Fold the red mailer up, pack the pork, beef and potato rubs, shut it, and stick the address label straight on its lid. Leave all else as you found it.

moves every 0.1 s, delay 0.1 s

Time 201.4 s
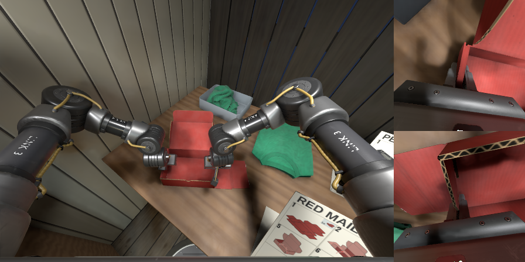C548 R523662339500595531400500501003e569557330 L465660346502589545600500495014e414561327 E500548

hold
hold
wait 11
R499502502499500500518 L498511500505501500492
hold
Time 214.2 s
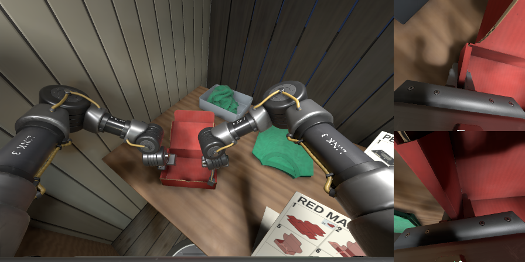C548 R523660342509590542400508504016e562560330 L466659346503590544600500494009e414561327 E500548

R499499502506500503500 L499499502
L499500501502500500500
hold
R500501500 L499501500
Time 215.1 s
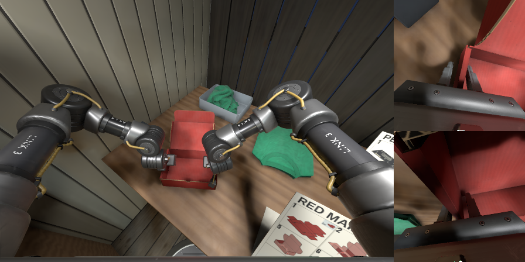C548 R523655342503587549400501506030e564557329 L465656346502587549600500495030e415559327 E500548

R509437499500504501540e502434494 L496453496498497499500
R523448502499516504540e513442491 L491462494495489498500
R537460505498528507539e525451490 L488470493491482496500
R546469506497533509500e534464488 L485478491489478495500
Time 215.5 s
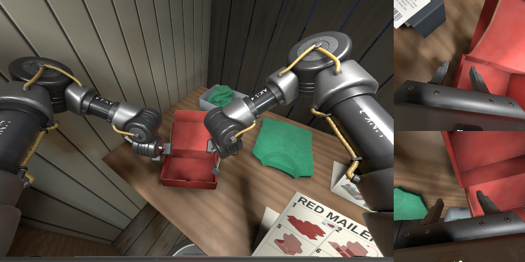C548 R527630344505587549401498515086e566530328 L464637345501588547600498502050e414542327 E500548

R549469507498534509500 L485478491489477495500
R548469505498535509500 L484479490489478495500e486474491
R546469504498534509500 L486479489489479495500e488468489
R547469504498534509500 L485479489489479495500e485472488
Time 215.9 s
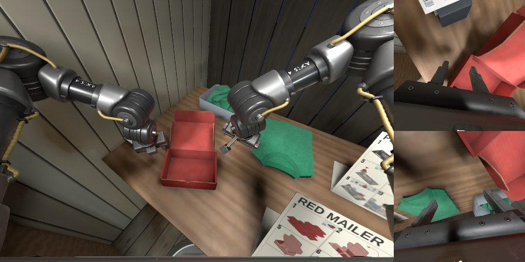C548 R546617345516590541421487560110e582517322 L457627341495595532594493534050e408532323 E500548

R546471504498534509500 L485478489489478495500e480480487
R544476505498533509500 L485477490489478494500e477485486
R543482505497531508500e533486478 L485478490489478494500e476487485
R542488505497531508500e529490479 L485478489489478494500
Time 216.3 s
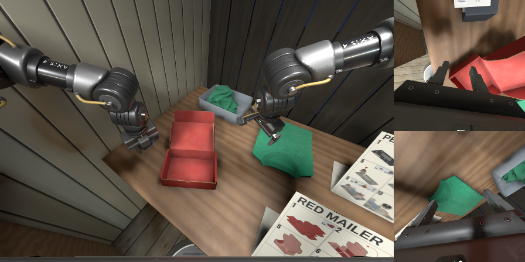C548 R568604348520594527467481592110e605508311 L450617336496599513575494566050e397521316 E500548

R543491504498533508500e531498481 L486479489489479495500
R545492504498534509500e533505482 L491486493493486497500
R546493505498534509500e531507482 L498495498
R547493506498534509500e528508483
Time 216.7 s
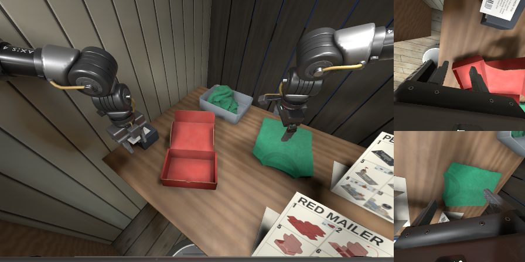C548 R584600349519597516509482598110e615508305 L446610332501600501557499582050e392518312 E500548

R545493506498534509500e525508484
R543492505498534509500e522508486
R542492505498533508500e518508488
R539492505499531508500
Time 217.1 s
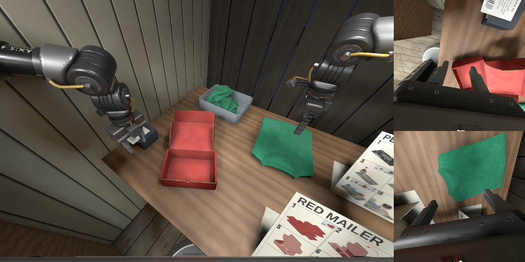C548 R605597352509600504562492578110e627512297 L445609332500600501557499582050e391518312 E500548

R535494504499527507500
R524496503499519504500
R514498502499510502500
R505499502500504501500
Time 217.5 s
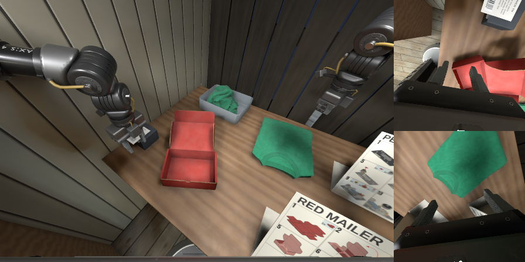C548 R618594354501600500585499552110e631515295 L445609332500600501557499582050e391518312 E500548

hold
hold
hold
hold
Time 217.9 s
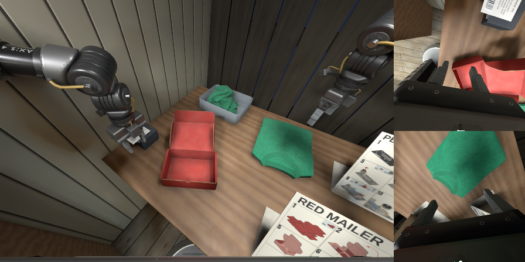C548 R619594354500600500586500550110e631515295 L445610332500600501557499582050e392518312 E500548

hold
hold
R499499499 L499500499
hold
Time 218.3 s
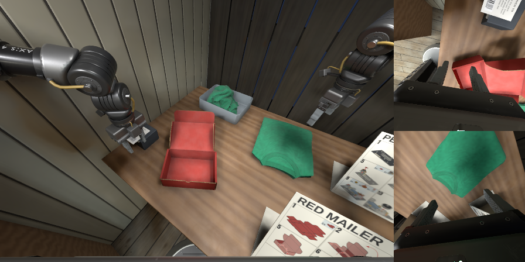C548 R619594354500600500586500551110e631515294 L445610332500600501557499582050e392518312 E500548

hold
hold
hold
B500500495
B500500487
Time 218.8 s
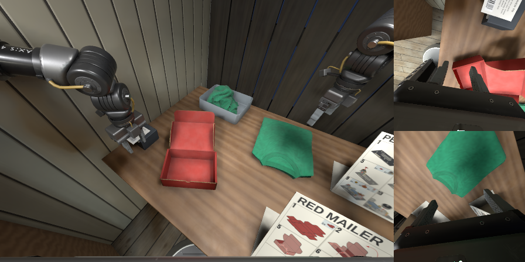C548 R619594354500600501586500551110e631515294 L445609332500600501557499582050e391518312 E500548

B500500477
R502500499 B500500469
R503501498 L502500500 B500500460
B500500452
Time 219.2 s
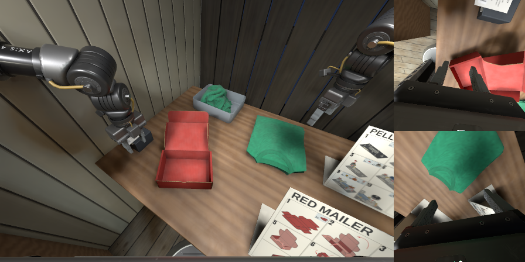C548 R619594354500600500586500551110e632515294 L445610332501600501557499582050e392518312 E500548

R501500499 B500500444
B500500439
B500500432
R501500499 L501499500 B500500428
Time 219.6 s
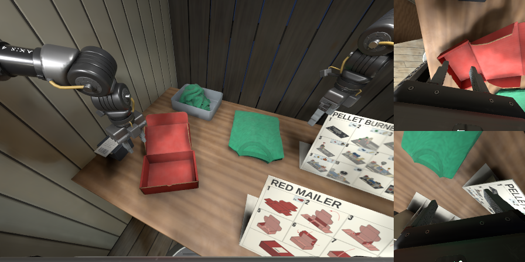C548 R619594353500600500586500551110e632515294 L445610332500600501557499582050e392518312 E500548

B500500423
B500500421
L501500499 B500500420
R500499499 B500500418
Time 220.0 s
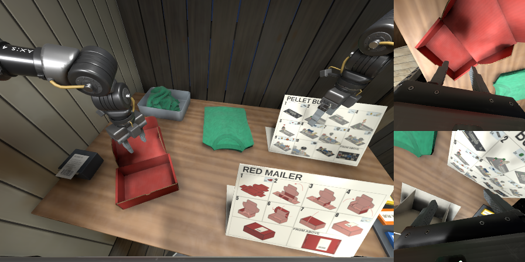C548 R619594353500600500586500551110e634515290 L445610332500600501557499582050e395518316 E500548

B500500419
B500500421
B500500422
B500500426
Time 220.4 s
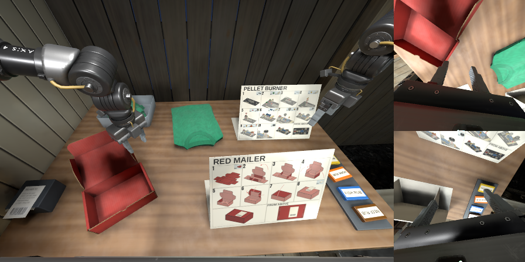C548 R619594353500600500586500551110e634515290 L446610332500600501557499582050e394518315 E500548

B500500429
B500500435
B500500441
B500500449
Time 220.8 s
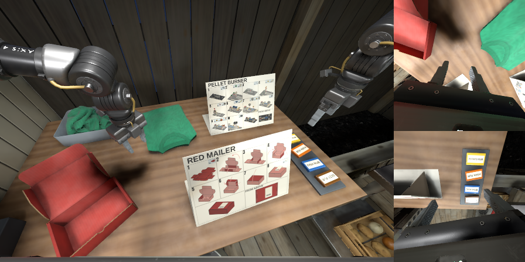C548 R619594353500600500586500551110e632515294 L446610332500600501557499582050e392518312 E500548

R498499500 B500500457
L498500500 B500500465
R498500501 B500500473
R498500501 L498500499 B500500483
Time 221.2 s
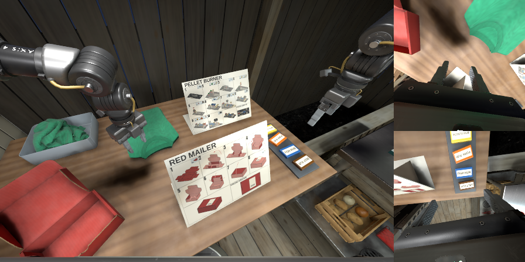C548 R619594353500600501586500551110e631515294 L445610332500600501557499582050e392518312 E500548

L498500499 B500500492
R498499501
hold
hold
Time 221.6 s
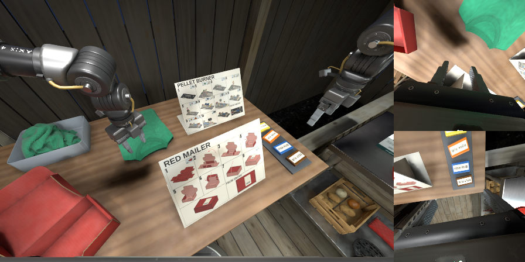C548 R619594354500600501586500551110e631515294 L445610332500600501557499582050e391518312 E500548

hold
hold
R505519498
R510537496
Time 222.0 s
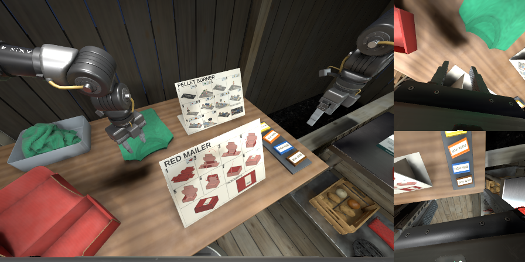C548 R619594354500600500586500551110e631515294 L445610332500600501557499582050e391518312 E500548

R513549494
R514551495
R514550495e508524501
R512548495500499500500e507528502
